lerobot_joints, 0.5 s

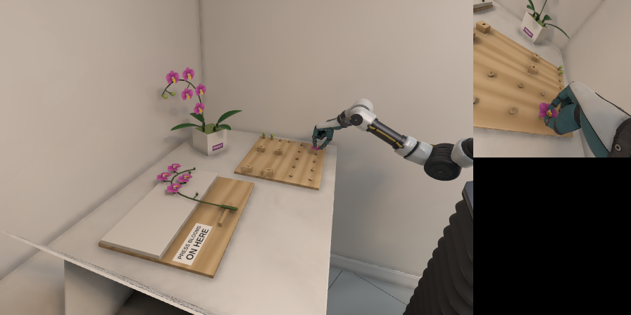R joints 27 25 92 19 -70 9, 592 -401 860, 14 -2 -99, 98 -14 14, 4, tips 15 33 124, 15 60 126, 7 44 69, -10 41 61, -22 40 56. Torso joints 305. Base. Camera 402 676 1333, 42 -78 -46, -87 -49 2
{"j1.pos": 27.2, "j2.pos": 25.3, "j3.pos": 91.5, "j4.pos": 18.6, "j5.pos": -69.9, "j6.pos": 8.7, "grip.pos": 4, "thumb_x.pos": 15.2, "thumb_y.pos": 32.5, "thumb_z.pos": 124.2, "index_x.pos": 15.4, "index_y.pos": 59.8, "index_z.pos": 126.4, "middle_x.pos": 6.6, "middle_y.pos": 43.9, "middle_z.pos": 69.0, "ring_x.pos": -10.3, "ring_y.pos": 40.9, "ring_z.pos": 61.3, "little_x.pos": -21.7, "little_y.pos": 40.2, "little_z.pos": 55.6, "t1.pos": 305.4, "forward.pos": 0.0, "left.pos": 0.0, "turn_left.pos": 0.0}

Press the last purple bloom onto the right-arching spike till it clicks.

{"j1.pos": 36.3, "j2.pos": 17.4, "j3.pos": 84.8, "j4.pos": 5.4, "j5.pos": -69.1, "j6.pos": 13.1, "grip.pos": 0, "thumb_x.pos": 15.2, "thumb_y.pos": 37.8, "thumb_z.pos": 123.6, "index_x.pos": 16.4, "index_y.pos": 52.7, "index_z.pos": 123.7, "middle_x.pos": 6.5, "middle_y.pos": 43.8, "middle_z.pos": 68.8, "ring_x.pos": -10.5, "ring_y.pos": 41.2, "ring_z.pos": 61.3, "little_x.pos": -21.4, "little_y.pos": 40.2, "little_z.pos": 55.5, "t1.pos": 305.5, "forward.pos": 0.0, "left.pos": 0.0, "turn_left.pos": 0.0}
